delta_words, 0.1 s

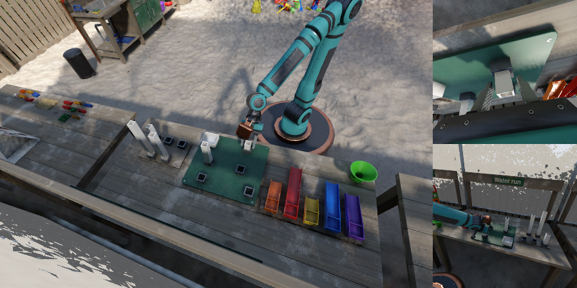R 75 841 595, -21 80 -56, 94 0 -35, 50. Camera 893, -9 81 59, 99 11 0

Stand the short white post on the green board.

R right 3 up 33 away 21 cw 1
